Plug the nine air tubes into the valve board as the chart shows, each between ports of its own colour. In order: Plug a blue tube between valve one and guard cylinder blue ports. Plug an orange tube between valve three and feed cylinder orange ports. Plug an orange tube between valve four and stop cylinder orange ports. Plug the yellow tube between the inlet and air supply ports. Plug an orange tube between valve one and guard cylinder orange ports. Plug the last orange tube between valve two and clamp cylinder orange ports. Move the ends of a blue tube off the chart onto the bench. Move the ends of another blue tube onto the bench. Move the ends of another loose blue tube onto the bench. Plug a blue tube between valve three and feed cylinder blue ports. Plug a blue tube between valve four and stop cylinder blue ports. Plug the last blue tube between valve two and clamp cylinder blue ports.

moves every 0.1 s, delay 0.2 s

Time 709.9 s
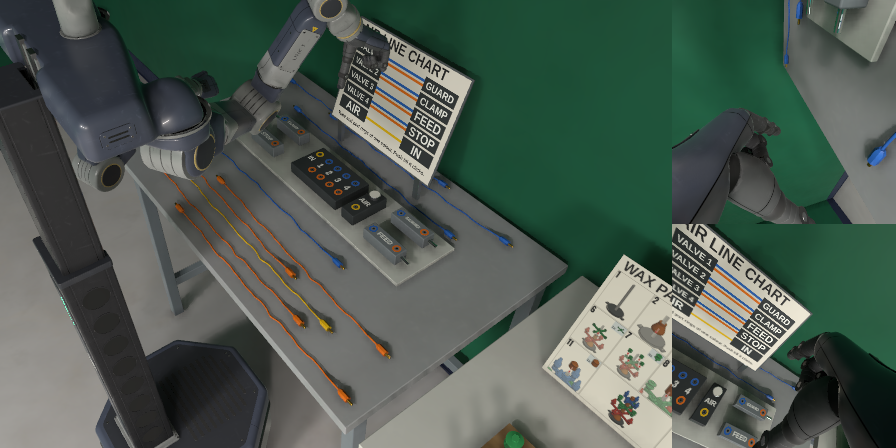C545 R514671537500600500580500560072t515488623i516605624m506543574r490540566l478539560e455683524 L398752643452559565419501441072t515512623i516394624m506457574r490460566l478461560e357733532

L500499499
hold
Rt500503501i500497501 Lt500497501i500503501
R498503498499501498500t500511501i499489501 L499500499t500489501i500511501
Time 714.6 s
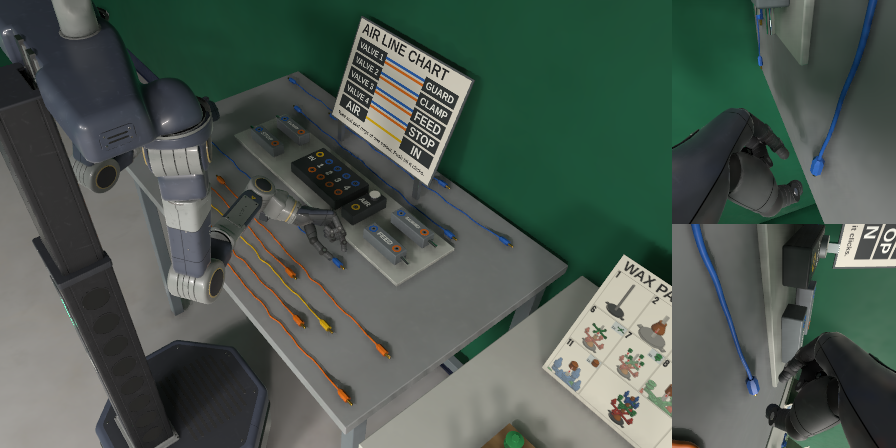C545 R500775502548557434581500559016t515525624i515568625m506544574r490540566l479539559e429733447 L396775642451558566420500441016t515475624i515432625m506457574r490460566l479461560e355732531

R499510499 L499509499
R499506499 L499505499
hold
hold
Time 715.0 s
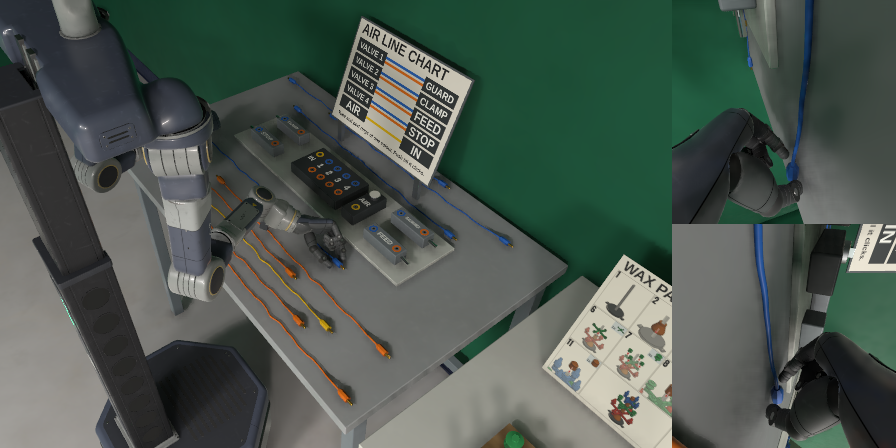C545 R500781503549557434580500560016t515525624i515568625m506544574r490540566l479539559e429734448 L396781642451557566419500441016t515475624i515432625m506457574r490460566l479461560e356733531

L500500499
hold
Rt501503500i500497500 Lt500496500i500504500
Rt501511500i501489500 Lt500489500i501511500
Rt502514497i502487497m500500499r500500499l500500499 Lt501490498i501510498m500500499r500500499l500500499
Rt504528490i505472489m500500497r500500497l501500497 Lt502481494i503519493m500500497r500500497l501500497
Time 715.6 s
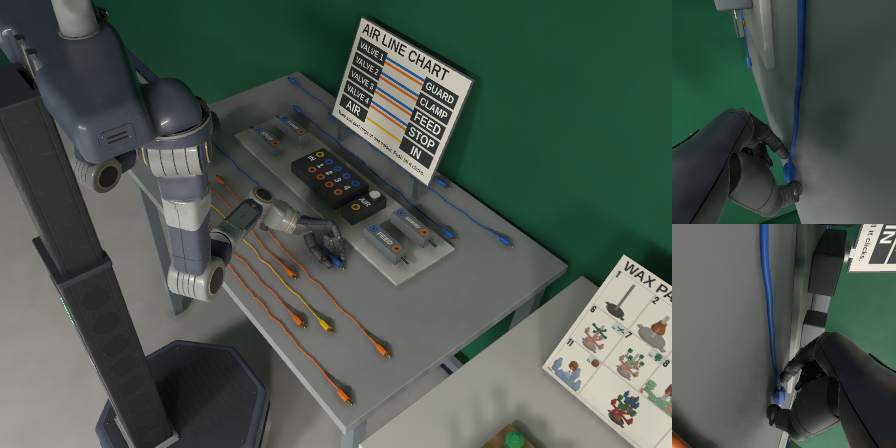C545 R500781503549557434580500560015t514526624i515568625m506544574r490540566l479539559e428734448 L396781642451557566420500441014t514474624i515433626m506457574r490460566l479461560e356733531

Rt505536482i508462480 Lt502481493i503519492
Rt504532484i507466482m500500497r500500497 Lt502484495i503515495m500500497r500500497
Rm500500497r500500497l501501498 Lm500500497r500500497l501500497
Rm500500497l501500498 Lm500500497
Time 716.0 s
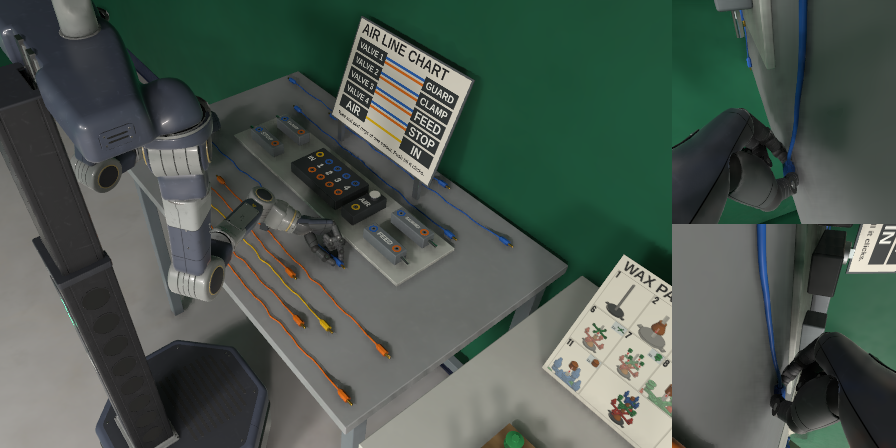C545 R500781503549557434580500560000t515537622i516560624m506544572r490540563l479539557e428734448 L396781642451557566419500441002t515465623i516441624m506456572r490460564l479461557e356733531

Rm500500497r500500497l500500498 Lt502483494i502517493m500500497r500500497
Rm500500497r500500497l500500498 Lt503480492i503521491m500500497r500499497l500500498
Lt503476490i504524489m500500497l500500498
Ri507467483m500500497r500501498l500501498 Lt502483494i503517493m500500497r500499497l500500498
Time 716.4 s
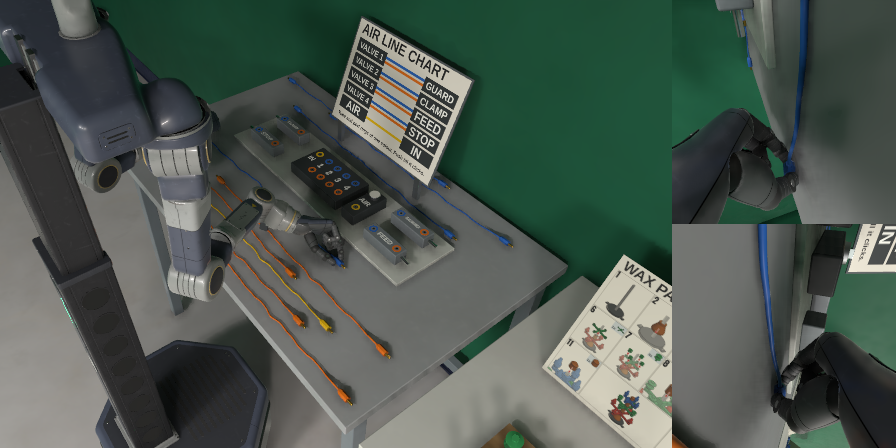C545 R500781503549557435580500560000t515538622i516560624m506544568r490540560l479539554e429734448 L396781642451557566420500441002t515465623i516441625m506456568r490460560l479461555e356733531

Lt503482494i503519493m500500497l500499498
R499501498t505529485m500500497r500501498 L500499499t504477491i504523490m500500497r500499498
R500495499502500502500 L501492498498500499500t503484494i503516494
R500487500505501504500t504529486i506468484m500501498r500501499l500501499 L503483497496500497500t502487496i502513495m500499498r499499499l500499499
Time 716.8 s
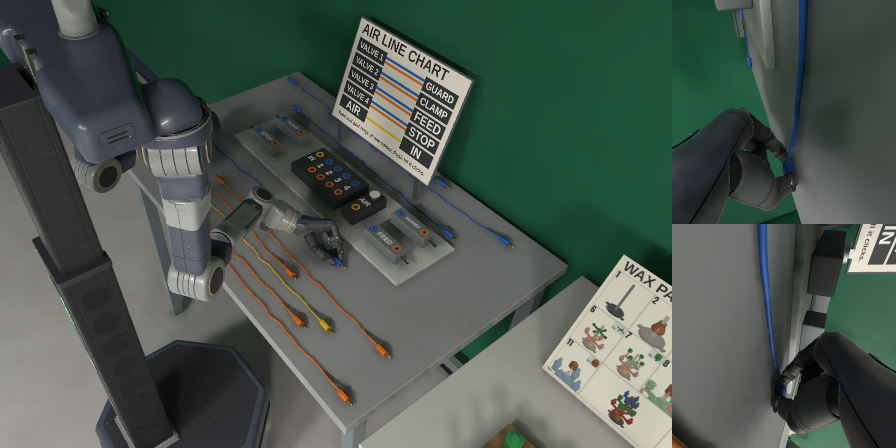C545 R500781503549557435580500560000t515538622i516561625m506544565r490540558l479540552e428734448 L396781642451557566420500441001t515465623i516441625m507456565r490459557l479460552e356733531

R500475502509501506500t504526488i506471486 L505470495494500495500t502488496r499499499
R501466504512501508500t502519493i504478491m500501499r500501499l500501499 L507461493491500494500i502512495r499498499
R502461506514501510500t501511496i502486495m500501499l500501499 L513459490489501493500t502488496i502512496l500499500
R503462508514501510500t502513495i503484494r499501499 L521463488488501491500t502487495i502513495
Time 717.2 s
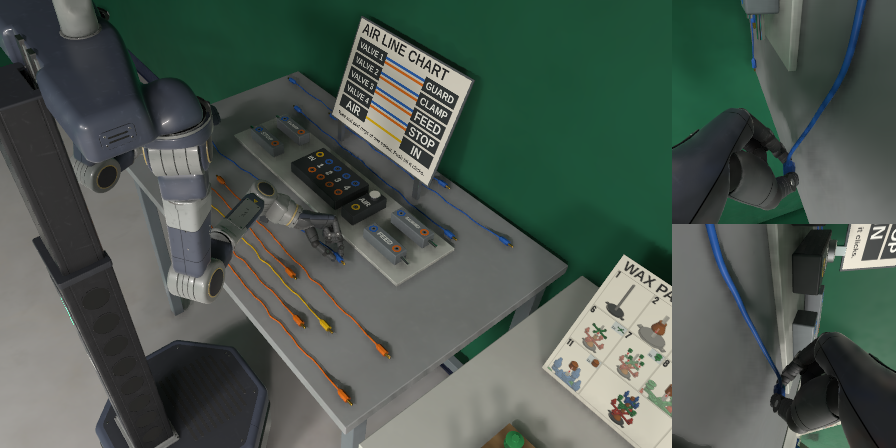C545 R500774504544567441581499559000t515537623i516560625m506545563r490541557l478541551e428733446 L398772640454564562420500441002t515465624i516441625m507455562r490458556l478459551e355732531

R508469512515501509500t502512496i502486495r499501499 L530474485487501490500t502482494i503518493
R512478515516502508500t502512496i502487495r499502499 L538484482485501490500t503478492i504522491
R516485517516503507500t502513496i502486495r500501500 L543489480485501490500t503480492i504521491
R518490519517503506500t502515495i502485495m500499501 L545491479485500489500t502483494i503518493
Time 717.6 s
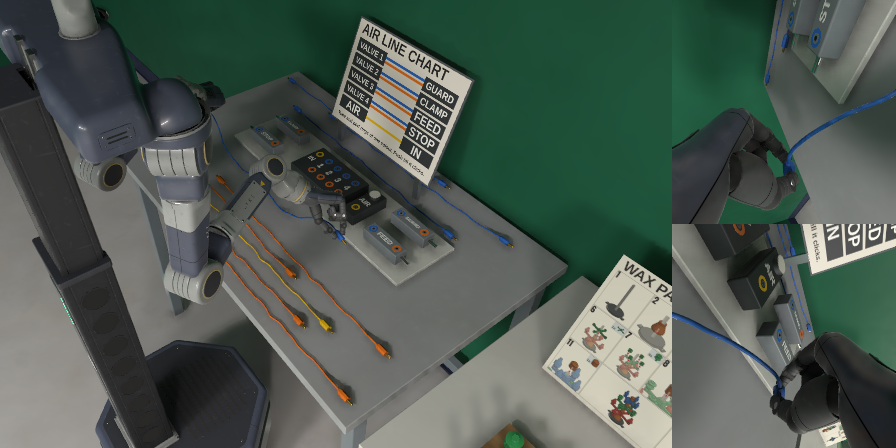C545 R502761509534582455582498558002t515536623i516560625m506546562r490542556l478542551e427734448 L406760635463578550419499442002t515465623i516441625m507455562r490457556l478458551e359733534

R519492520517503506500 L545492479484500489500t502487496i502514495
R519492519517503506500 L545493479484501489500t502488496
R520492519517503507500 L545493479485501489500i502513495
R521492518516502507500t502514495e504496532 L546493479485500489500i502513496
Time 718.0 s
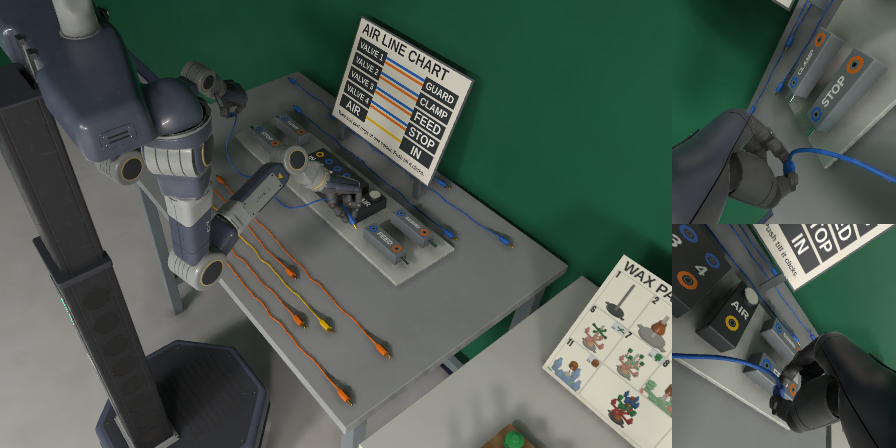C545 R509756518524594476585492553002t515536623i517560625m506545562r490543556l478542550e427734459 L427756625477593530418498443002t515465623i516441625m507455562r489457556l478458551e370734541

R524493514515501509500t502515495i502484494 L546493480485500489500t503488496
R526494511514499510500t503519493i503481492 L545493480485501489500t502489496
R530493508513497511500t503515495i502485495 L545494479484501489500e525494507
R532492507513496512500t503518493i502481493 L545494479484501488500
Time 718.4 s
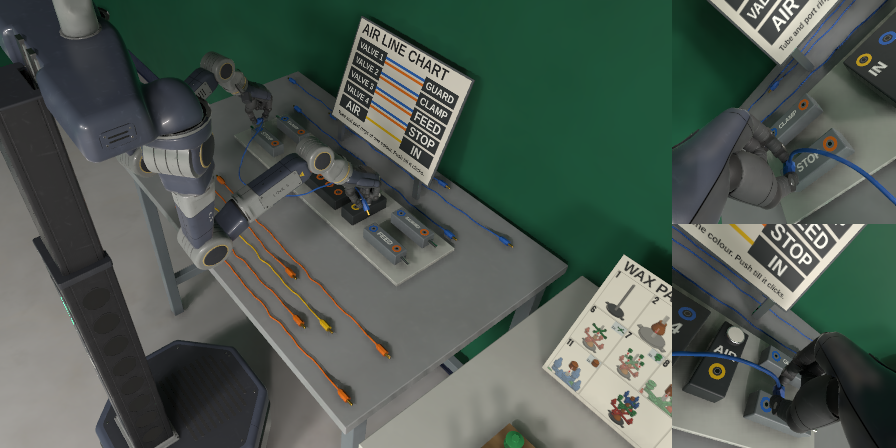C545 R521753527509600502587491548002t515536623i516560625m506545563r490543556l478542550e432731477 L451753613495600504417498444002t515465624i516440625m507455562r489457556l478458551e383732548

R532492506513497512500t503521491i502478491 L545494479485501488500i502511496
R531494506513497512500t503524490i503475489 L545494480485500489500t502486496i502514495
R527499506513497511500t504526488i504474487 L545494480485500489500t503483494i503517493
R522505505514498511500t505528487i503471486 L544495479485501489500t503480492i503520491
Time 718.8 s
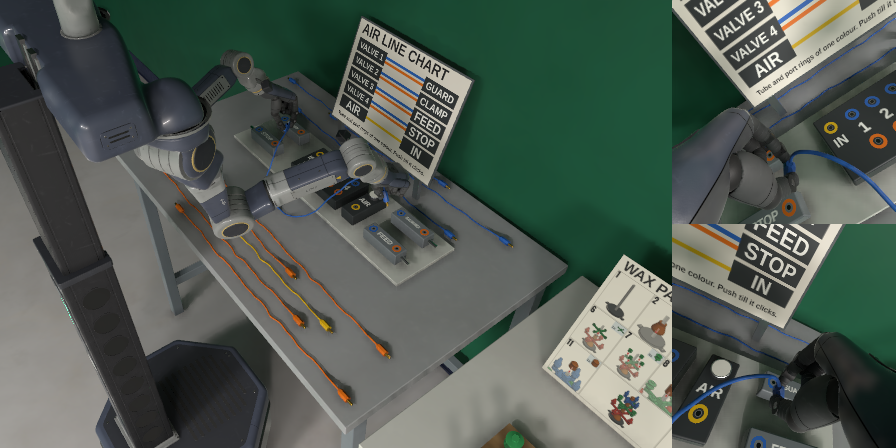C545 R533751531493598520586496550001t516536623i516560625m506545563r490543556l478542550e443726489 L469751604509598483416499446002t515465623i516441625m507455562r489457556l478458551e391730549

R515513503514499510500t505527487i502472486 L540498481486501489500t503477491i503522490
R509519502513500509500t506527488i504473487 L534501484487500490500t504475489i504524488
R504518501510501506500t505525488i505475488 L522504489491500492500t504473488i502527487
R502512500506501504500t505524489i505476489 L510505495494500495500t508474488i499527486
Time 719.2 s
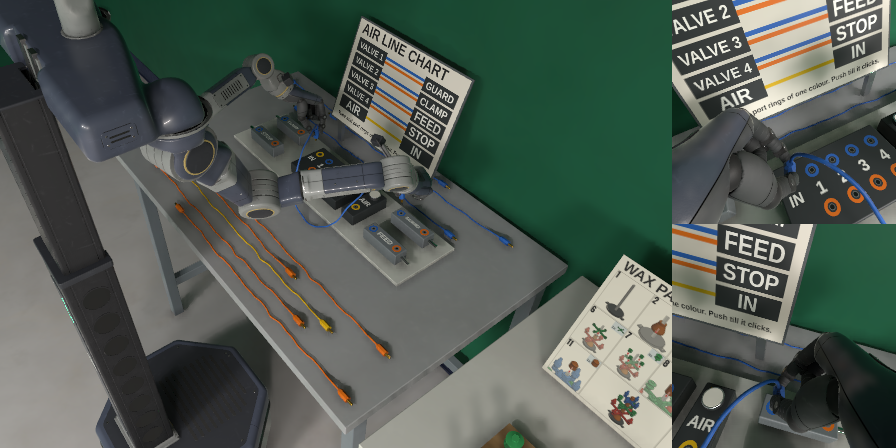C545 R543753534476589539585500553001t515536623i516559625m506545563r490543556l478542550e458719493 L489750594523589460415499447001t515465623i519441625m507455562r489457556l478458551e399726551

Rt504521491i504479491 L503503498t509476490i503524489
R499500500501500500500t502513496i502487496m500500499 Lt509483494i502516494
Rt501509497i501491497 Lt507489497i501510497
L498500500t505490497
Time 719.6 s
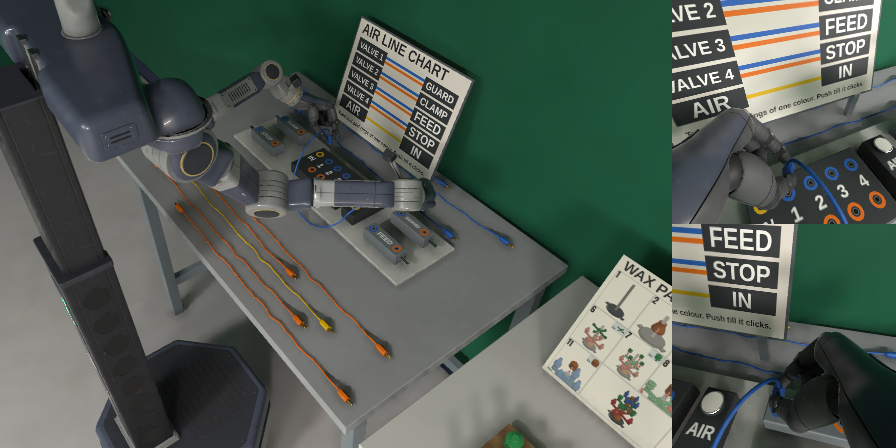C545 R544758535470582548585500553001t516536623i516560625m507545563r490543556l478542550e461718492 L497751591530582451415500447001t513464623i516441625m507455562r489457556l478458551e402725552

Lt502490497i501510497
Rm500500501 Lt500491497
Rt501511496i502489496
Rt501512496i502488496 L498500500
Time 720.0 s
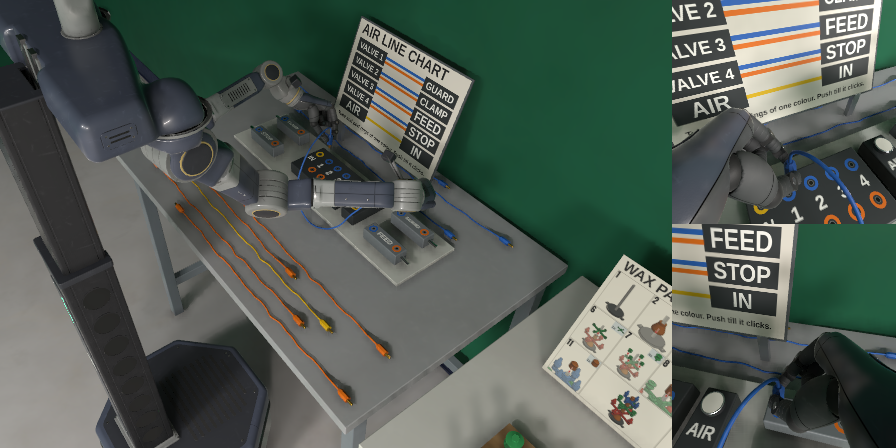C545 R544758535470582549585500553002t516536623i516560625m507545562r490543556l478542550e461718492 L496751591530582451415500447003t518465624i516440625m507455562r489457556l478458551e402725552

Rt501513496i502487496
Rt501514495i502486495
hold
Lt500490497i502511496
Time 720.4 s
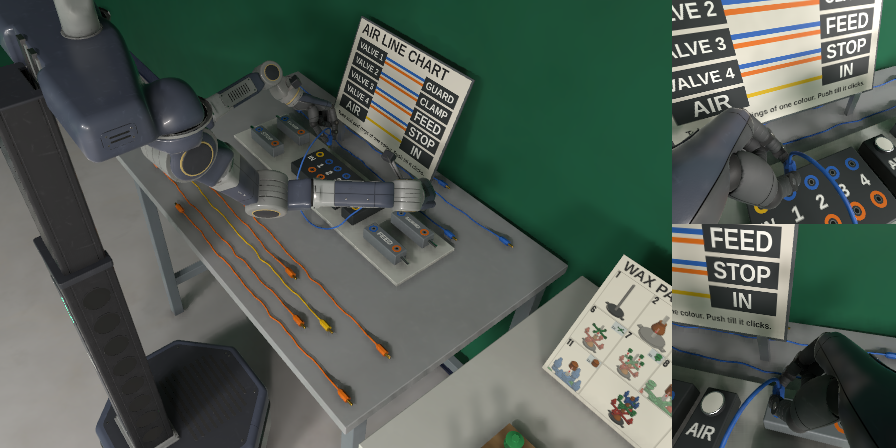C545 R544758535470582549585500553002t516536623i516560625m507545563r490543556l478542550e461718492 L496752591530582451415500447003t517465624i516440625m507455562r489457556l478458551e401725552

R498501499 L499502499501498499500
R498505499501500500500 L498509499501495499500
R498508499502500500500 L498515499502492499500
R498508499 L498520498503490498500t501488496i502511496
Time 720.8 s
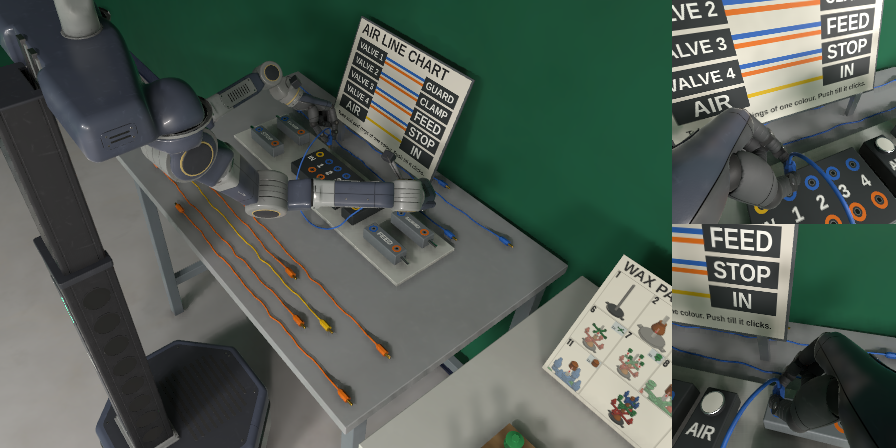C545 R544759535470582549585500553002t516536623i516560625m507545563r490543556l478542550e461718492 L496752591531582452416500446003t517465624i516441625m507455562r489457556l478458551e401725551

R498506499 L497520498503490498500i502512496
R498505500 L497517499502493498500
R499504500 L498512500501496499500
R499503500 L499508500
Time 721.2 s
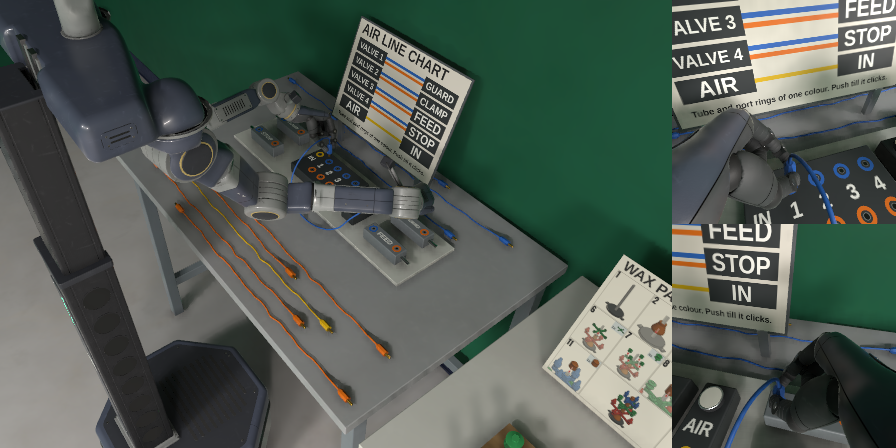C545 R544763535470581550585499553002t516536623i516560625m507545563r490543556l478542550e461718491 L496761591539583460424505435002t516465624i516441625m507455562r489457556l478458551e394729546

R499502500 L499505500
R499502500 L499504500
R498501499 L499502499
hold
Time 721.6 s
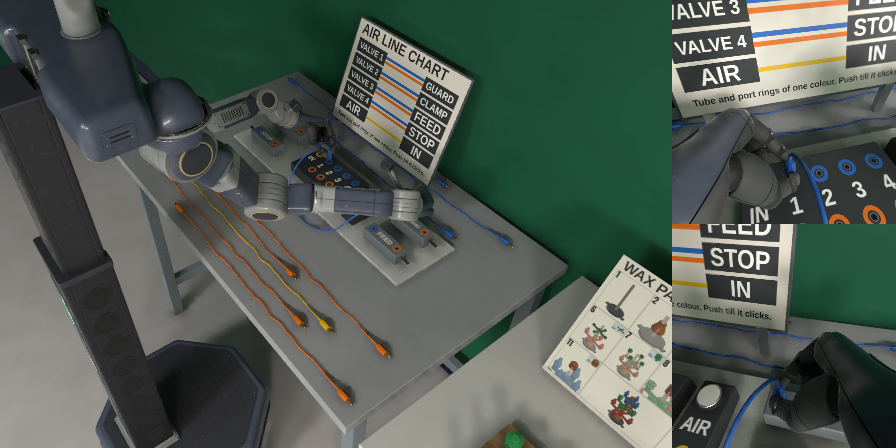C545 R544764535470581550585499553002t516536623i516560625m507545563r490543556l478542550e461718491 L496765591541583462426505433002t516465624i516441625m507455562r489457556l478458551e393729546

Lt500488496
hold
Rt501515495i502485495 Lt500485495i502515495
R499501500t502519493i504481493 L499501500t501481493i503519492
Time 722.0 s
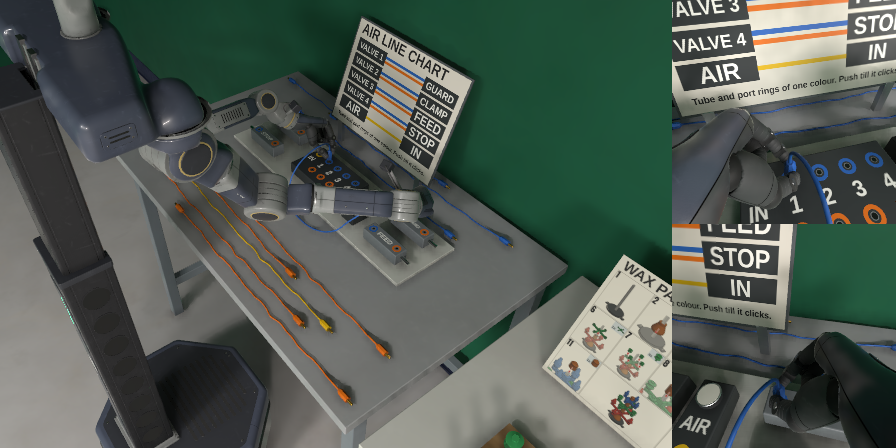C545 R544764535470581550585499553002t516536623i516560625m507545563r490543556l478542550e461718491 L496765591541583462426505433002t517465624i516441625m507455562r489457556l478458551e393729546

R499503500t502521492i504479492 L499503500t501478492i504522491
R499505500t502523490i504476490 L499505500t501476490i504524489
R499506500t503525489i503474488 L499506500t502474489i504526488
R499507500t503526488i503473487 L499507500
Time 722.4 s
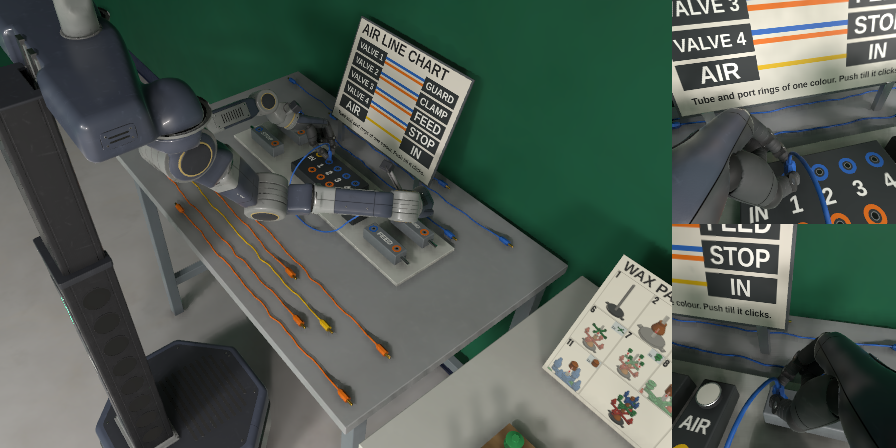C545 R544765535470581550585499553001t516537623i518560625m507545563r490543556l478542550e461718491 L496765591541583462426505433002t516465624i517441625m507455562r489457556l478458551e393729546

R499508500t503525489 L500508500
R498509499500500500500i505474488 L499510499
R498511499 L498511499
R498512499 L498512499
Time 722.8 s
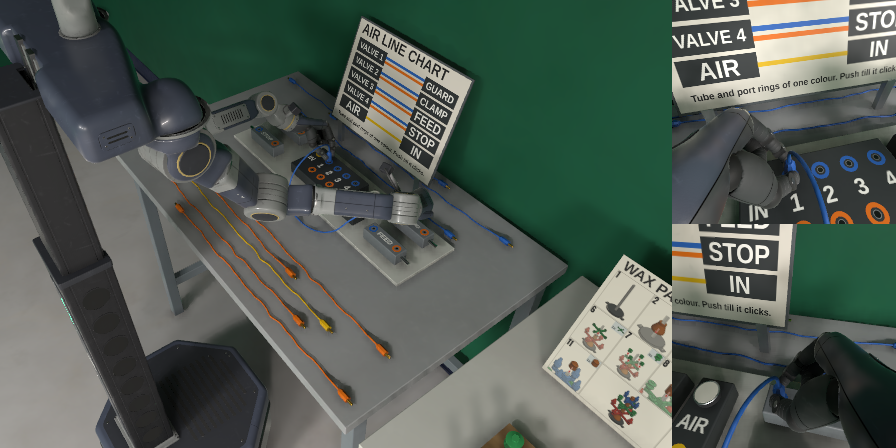C545 R544766535471581551585498553001t516537623i516560625m507545563r490543556l478542550e462718490 L496767591541583462426506433001t517464624i516441625m507455562r489457556l478458551e393729546

L499511499
L499508499
R498505500 L499506499
R498502500 L499503499
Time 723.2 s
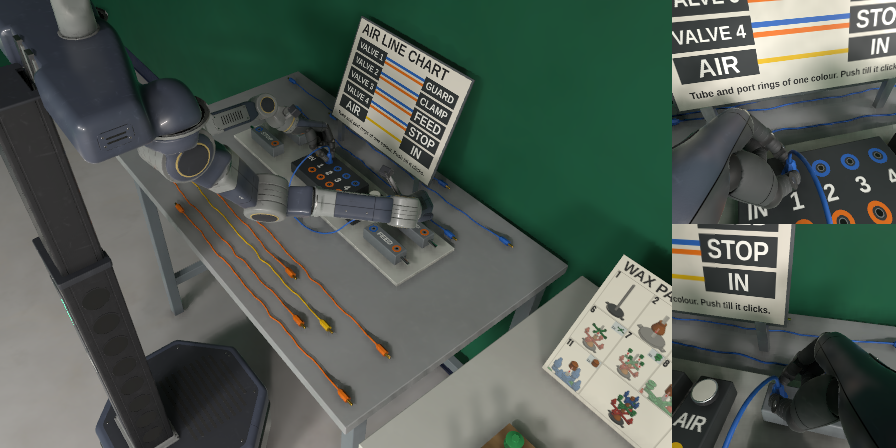C545 R544767535471581551585497552001t517537623i516560625m507545563r490543556l478542550e462718490 L496768591542583462426506433001t518464624i516441625m507455562r489457556l478458551e393729546

R498499500 L500499499t500475489
R498498500 L499498499
R498498500 L499498499
hold
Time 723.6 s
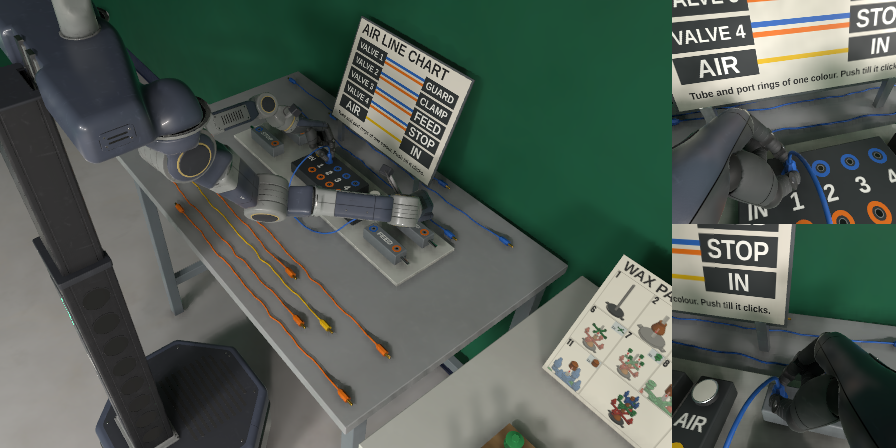C545 R544767535471581551585498553001t516537623i516560625m507545563r490543556l478542550e461719490 L496768591541583462426505433001t517465624i516441625m507455562r489457556l478458551e393729546

Rt501518493i503481493 Lt499482493i503519493
Rt500510497i501489497m500500499 Lt498490496i502511496
hold
Ri502488496 Li502512496
